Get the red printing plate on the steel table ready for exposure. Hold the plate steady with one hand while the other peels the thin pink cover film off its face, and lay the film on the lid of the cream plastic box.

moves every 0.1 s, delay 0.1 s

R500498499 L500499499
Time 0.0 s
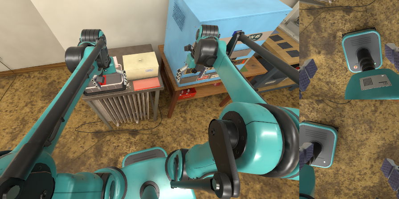C560 R554639362500600500597500523116e541550259 L453634347500600500597500523116e454550242

R499501499 L500501499
R499507499e500509502 L500507499e500509502
R499517499e500518501 L499516499e500518501
R500526499e500526502 L499526499e500526502
R500531499e500529503 L499532499e500529502
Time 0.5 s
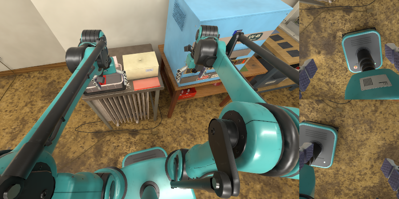C560 R554640362500600500597500523116e541550260 L453635347500600500597500523116e454550242

R500531499e500529502 L500532498e500529502
R500529498e500529502 L500530498e500529502
R500528498e500529501 L500527498e500529501
R500527498e500529501 L500527499e500529501
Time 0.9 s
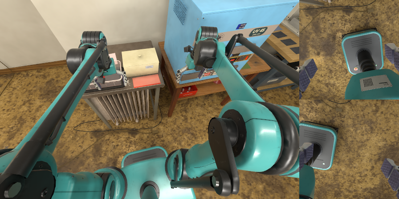C560 R554641362500600500597500523116e541550260 L453636346500600500597500523116e454550242

R499524499e500529500 L500524499e500529501
R499517499e500525499 L500517499e500525500
R499508499
hold
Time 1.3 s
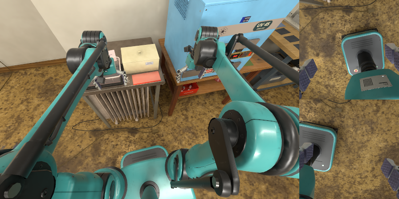C560 R554640362500600500597500523116e541550260 L453635347500600500597500523116e454550242

hold
hold
hold
R495504506501498501460 L506505509503500501474
R490508513503496503460 L513510519507500501500
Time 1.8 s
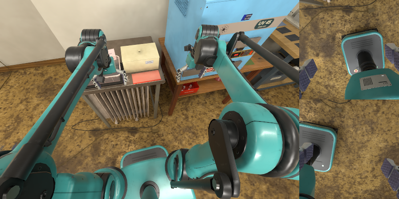C560 R554639362500600500597500523116e541550260 L453634346500600500597500523116e454550242

R483515523504494505460 L523518532511501502500
R479519530506492506460 L530524542515501503500
R476522535506491507467 L534527547517502503500
R475523536507491507500 L535529550518501503500
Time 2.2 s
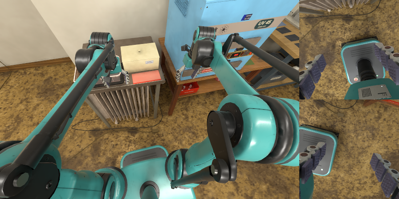C560 R550643368496600503596503528075e542550265 L458639355498600509597500522090e454550246

R475523536507491507500 L534529550518501503500
R475523537507491507500 L533530550518501503500
R475524537507491508500 L532531550518502503500
R476524537507491508500 L530533551518502503500
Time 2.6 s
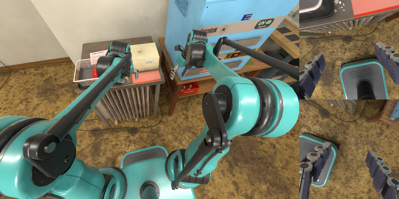C560 R542651380488599509592508538066e542552275 L469649371494596527598500521090e457552255

R477524537507491508500 L529534551518502503500
R478524537507491507500 L526535551518502503500
R479525538507491507500 L522537550518501503500
R480525537507491507500 L518539549518501503500
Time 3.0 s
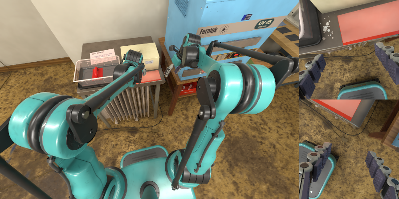C560 R534659392478597514587512547066e542555287 L478660387491589545598500519090e462557268

R484522534506492507500 L511537543516501503500
R488518528505493506500 L506532535513501502500
R493511518 L501520521509501501500
L499510510
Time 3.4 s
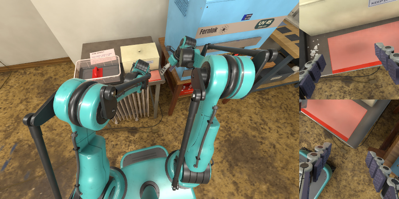C560 R529667403470594518581515556066e543561298 L483672402489579560598500518090e467565282

hold
hold
R499498499501500500500
hold
